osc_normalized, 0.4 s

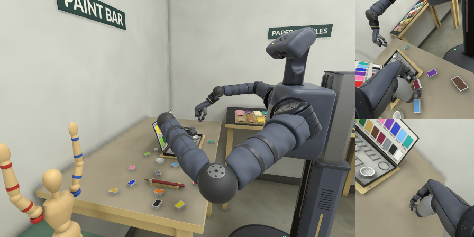R 495 -313 66, 5 2 -100, 97 25 5, 0, tips 14 37 123, 18 48 125, 6 44 68, -10 41 61, -21 40 55. L 446 153 37, -2 -5 -100, 25 97 -5, 15, tips 15 -24 124, 15 -65 125, 7 -44 70, -10 -40 62, -21 -39 56. Camera 226 866 433, 33 -90 -28, -94 -34 -1

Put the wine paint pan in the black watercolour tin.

[0.000, 0.000, 0.000, 0.000, 0.000, 0.000, 1.00, 0.000, 0.000, 0.000, 0.000, 0.000, 0.000, 0.000, 0.000, 0.000, 0.000, 0.000, 0.000, 0.000, 0.000, 0.000, 0.038, -0.239, 0.058, 0.007, 0.001, 0.689, 1.00, 0.000, 0.000, 0.000, 0.000, 0.000, 0.000, 0.001, -0.001, -0.023, 0.001, -0.005, -0.015, -0.001, -0.009, -0.018]
